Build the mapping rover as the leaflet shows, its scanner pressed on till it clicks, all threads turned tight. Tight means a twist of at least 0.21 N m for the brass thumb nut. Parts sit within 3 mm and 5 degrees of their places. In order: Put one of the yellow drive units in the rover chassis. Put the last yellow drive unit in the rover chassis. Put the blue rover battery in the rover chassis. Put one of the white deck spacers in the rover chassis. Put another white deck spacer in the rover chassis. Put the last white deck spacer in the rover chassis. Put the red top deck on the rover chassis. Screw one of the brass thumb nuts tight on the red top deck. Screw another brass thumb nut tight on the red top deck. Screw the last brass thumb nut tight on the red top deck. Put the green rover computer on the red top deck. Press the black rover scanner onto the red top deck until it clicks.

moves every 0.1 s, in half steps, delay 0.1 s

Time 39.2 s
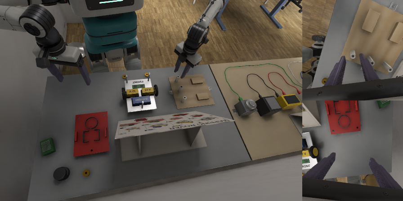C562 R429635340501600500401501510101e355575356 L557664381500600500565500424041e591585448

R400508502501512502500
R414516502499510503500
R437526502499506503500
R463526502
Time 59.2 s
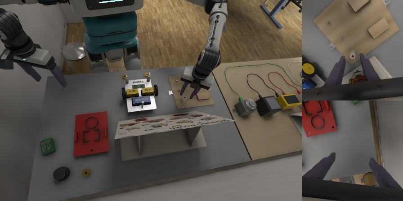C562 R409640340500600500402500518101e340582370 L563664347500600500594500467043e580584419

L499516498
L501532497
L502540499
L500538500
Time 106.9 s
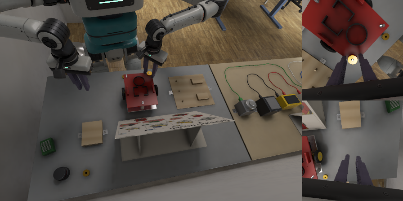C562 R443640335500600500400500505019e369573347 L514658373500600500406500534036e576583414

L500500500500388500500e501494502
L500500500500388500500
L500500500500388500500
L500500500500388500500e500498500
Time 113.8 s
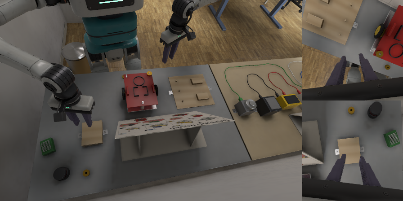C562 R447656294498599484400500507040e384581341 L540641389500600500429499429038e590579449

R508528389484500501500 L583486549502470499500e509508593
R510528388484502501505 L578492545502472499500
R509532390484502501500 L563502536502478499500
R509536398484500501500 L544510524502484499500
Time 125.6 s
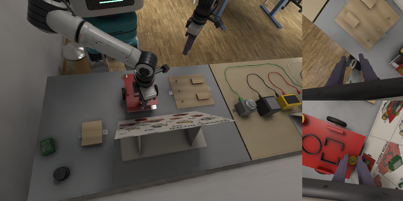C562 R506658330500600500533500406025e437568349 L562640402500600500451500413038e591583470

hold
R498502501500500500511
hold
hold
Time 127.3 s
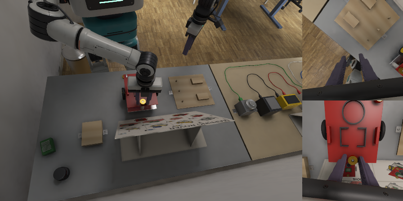C562 R506658330499600500596501526036e435575347 L562640402500600500451500413038e591583470

R500500500500390500500e496506498
R500500500500390500500
R502500499500388500500
R500500500500388500500
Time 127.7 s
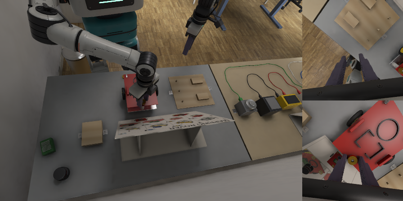C562 R506658330500600500544500590036e434577346 L562640402500600500451500413038e591583470

R500500500500388500500
R500500500500388500500
R500500500500390500500
R500500500500390500500
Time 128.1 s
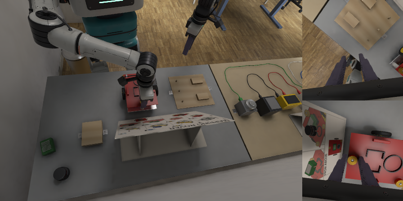C562 R506658330500600500462500592036e434579345 L562640402500600500451500413038e591583470

R500502500500388500500
R500500500500388500500
R500500500500388500500e497504499
R500500500500388500500
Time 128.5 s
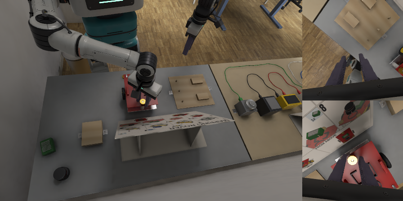C562 R506658330500600500406500533036e433581345 L562640402500600500451500413038e591583470

R500500500500388500500
R500500500500390500500
R500500500500390500500
R500500500500388500500
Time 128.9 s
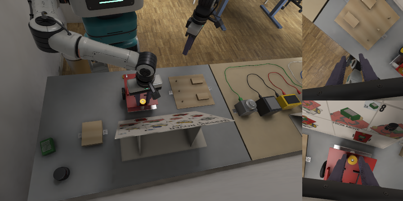C562 R506658330500600500408500461036e433582345 L562640402500600500451500413038e591583470

R500500500500396500464
R500500500500436500500
R499500498500478500500
hold
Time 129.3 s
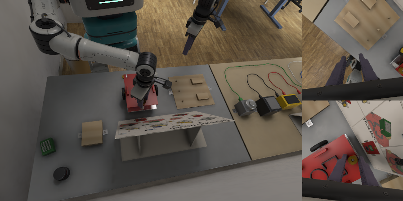C562 R506658330500600500456500410026e433584344 L562640402500600500451500413038e591583470

R500500500
hold
R500500500500508500500
R500500500500548500500e498490501
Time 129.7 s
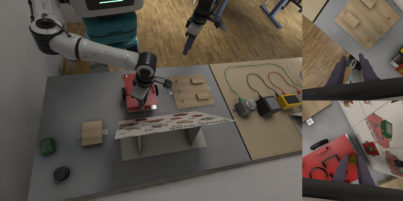C562 R506658330500600500455500411025e433584344 L562640402500600500451500413038e591583470

R500500500500592500500
R500500500500612500500
R500500500500614500500
R499500498501614502500
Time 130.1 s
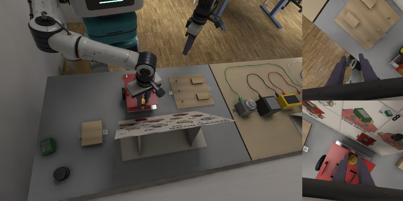C562 R507658330500600500405500468025e433582345 L562640402500600500451500413038e591583470

R499500498501616502500
R499500498500616500500
R499500498500616500500
R499500498501616502500e505486504
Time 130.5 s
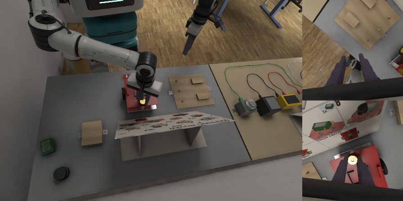C562 R507658330500600500415500552025e433581345 L562640402500600500451500413038e591583470

R499500498501614502500
R497500499500614500500
R497500499500616500500
R497500499501616502500
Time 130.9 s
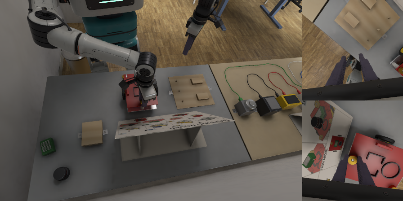C562 R507658330500600500485500599025e434578345 L562640402500600500451500413038e591583470

R498500501501616502500
R498500501501616502500
R498500501501614502500
R498500501502614499500e505484504
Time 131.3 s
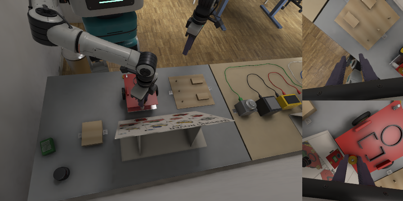C562 R507658330500600500566500575025e434576346 L562640402500600500451500413038e591583470

R498500501502616499500
R498500501501616502500
R498500501501616502500
R498500501502616499500
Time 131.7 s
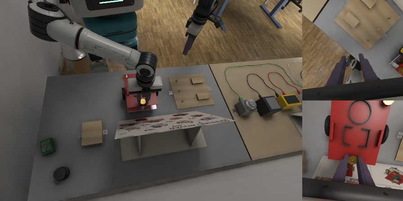C562 R507658330500600500600500497025e435573347 L562640402500600500451500413038e591584470

R498500501502614499500
R498500501501614502500
R498500501501616502500
R498500501500616500500
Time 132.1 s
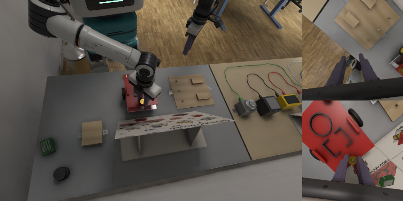C562 R506658330500600500562500421025e436570348 L562640402500600500451500413038e591584470

R500500500501606502500
R500500500501566502500
R500500500500524500500
hold
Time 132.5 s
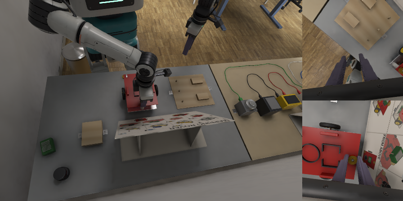C562 R506658330500600500515500401025e437568349 L562640402500600500451500413038e591584470

hold
R500500500500500500511
hold
hold
hold
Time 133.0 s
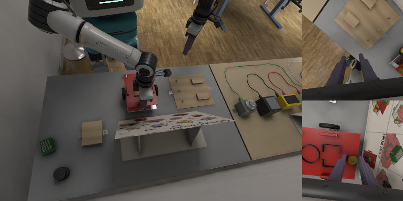C562 R506658330500600500515500401036e437568349 L562640402500600500451500413038e591584470

R500500500500492500500
R500500500500452500500e499502498
R500500500500410500500
R500500500500392500500
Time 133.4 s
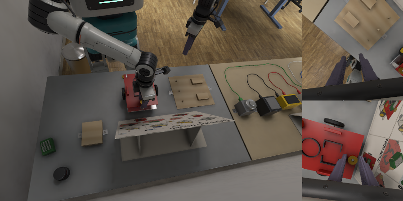C562 R506658330500600500548500412036e437569349 L562640402500600500451500413038e591583470

R500502500500390500500
R500500500500390500500
R500500500500388500500
R500500500500388500500
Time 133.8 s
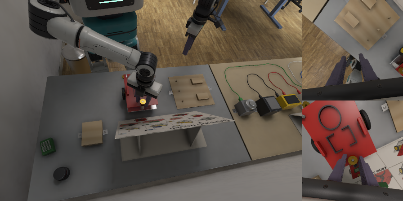C562 R506658330500600500597500477036e435573347 L562640402500600500451500413038e591583470

R500500500500388500500
R500500500500388500500
R500500500499390498500
R500500500499390498500
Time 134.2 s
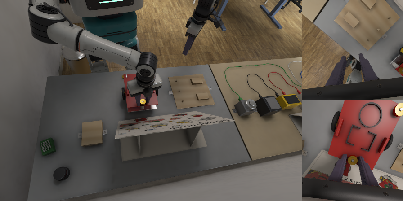C562 R506658330500600500582500558036e434576346 L562640402500600500451500413038e591583470

R500502500500388500500e499508498
R500500500500388500500
R500500500500388500500
R500500500500390500500
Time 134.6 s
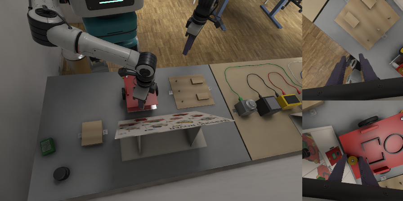C562 R506658330500600500510500599036e434578346 L562640402500600500451500413038e591583470

R500500500500390500500
R500500500500388500500
R500500500500388500500
R500500500500388500500
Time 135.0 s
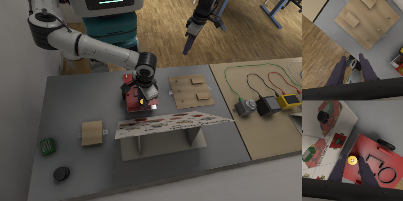C562 R506658330500600500433500574036e433580345 L562640402500600500451500413038e591583470

R500500500500388500500
R500500500500390500500e500502500
R500500500500390500500
R500500500500388500500
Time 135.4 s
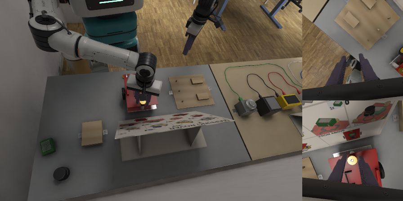C562 R506658330500600500400500499036e433581345 L562640402500600500451500413038e591583470

R500500500500388500500
R500500500500388500500
R500500500499396498464
R500500500499436498500
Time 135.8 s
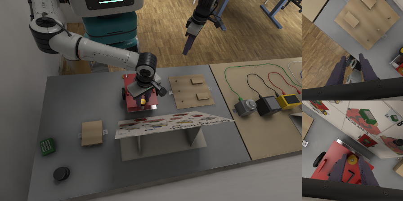C562 R506658330500600500427500432036e433583345 L562640402500600500451500413038e591583470

R500500500498478501500
hold
R500500500500500500500
hold
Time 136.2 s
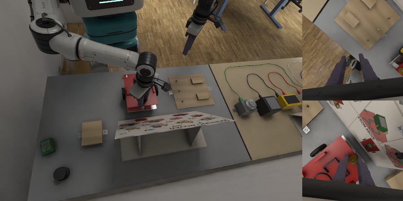C562 R506658330500600500441500419025e433583344 L562640402500600500451500413038e591583470

R500500500500508500500
R500500500500548500500
R500500500500590500500
R500500500500608500500e501490502
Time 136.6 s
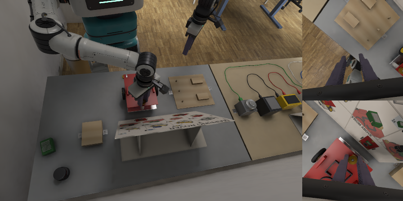C562 R506658330500600500423500436025e433583344 L562640402500600500451500413038e591583470

R499500498500610500500
R499500498500610500500
R499500498500612500500
R499500498500612500500
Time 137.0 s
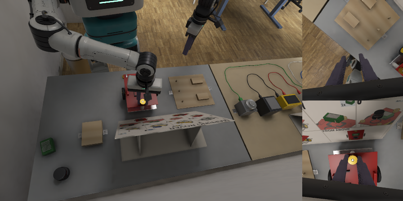C562 R507658330500600500403500525025e433581345 L562640402500600500451500413038e591584470

R499500498500612500500
R499500498502612499500e501486502
R497500499502612499500
R497500499500612500500
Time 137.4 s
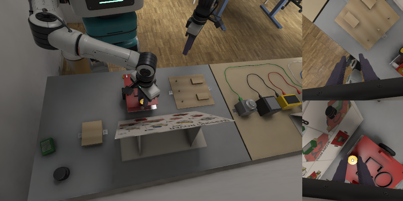C562 R507658330500600500455500589025e434579345 L562640402500600500451500413038e591583470

R497500499501612502500
R497500499501612502500
R497500499501610502500
R498500501501610502500
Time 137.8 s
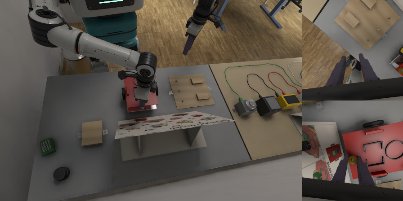C562 R507658330500600500536500593025e434577346 L562640402500600500451500413038e591583470

R498500501501612502500
R498500501500612500500
R498500501500612500500e503484505
R498500501502612499500
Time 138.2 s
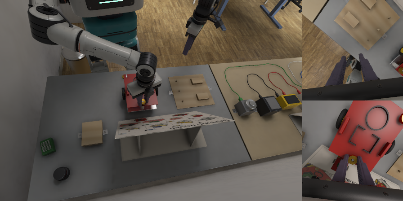C562 R507658330500600500594500534025e435575347 L562640402500600500451500413038e591584470

R498500501502612499500
R499500503502610499500
R499500503501610502500
R499500503501612502500
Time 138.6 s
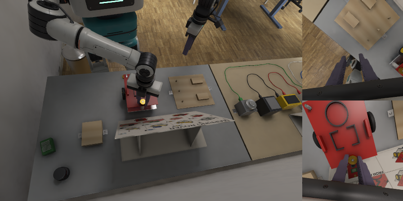C562 R506658330500600500593500462025e435573347 L562640402500600500451500413038e591584470

R499500503502612499500
R499500503502612499500e507480507
R501500502501604502500
R501500502501564502500
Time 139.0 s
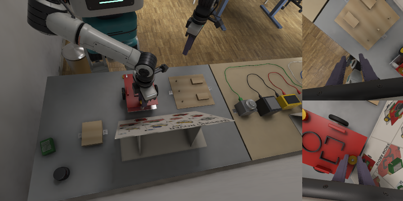C562 R506658330500600500525500403025e437568349 L562640402500600500451500413038e591583470

R500500500500522500500
hold
hold
R500500500502500499511
hold
